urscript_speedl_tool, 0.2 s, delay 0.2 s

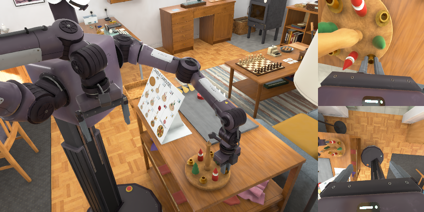R -185 409 497, 0 100 0, -85 0 -53, 110. L 221 822 653, 0 100 0, 85 0 53, 17. Base. Camera 1651, -5 57 82, 100 9 0

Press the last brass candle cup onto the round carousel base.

speedl(in_tool([0.000, 0.000, 0.000, 0.00, 0.00, 0.00]), a=5) # right
rq_move(0) # right
speedl(in_tool([0.000, -0.003, 0.015, 0.00, 0.00, 0.00]), a=5) # left
rq_move(255) # left
set_base([0.000, 0.000, 0.00])
